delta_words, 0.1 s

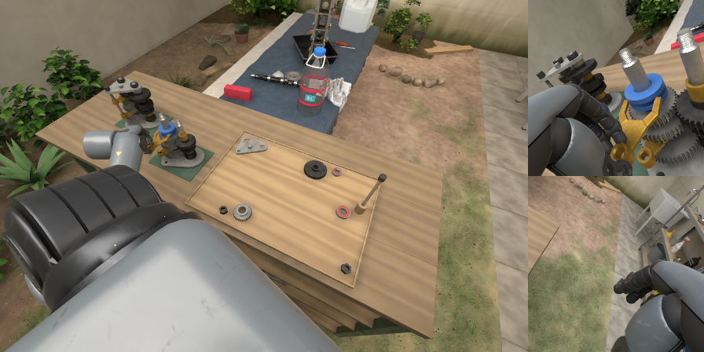R 576 389 -14, 0 100 0, 68 0 73, 96, tips 17 -13 122, 29 106 123, 6 107 125, -18 107 121. L -402 585 551, 9 97 23, 29 20 -94, 14, tips 16 -32 123, 25 -64 124, 6 -60 124, -14 -43 56. Base. Head 43 54. Camera 721, 0 81 59, 100 0 0

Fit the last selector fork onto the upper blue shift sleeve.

R right 1 away 1t500500500 L up 5 away 1 tipnear 4 tipleft 1 close 14t504479492i499512496m500507497r500500500 B500500500
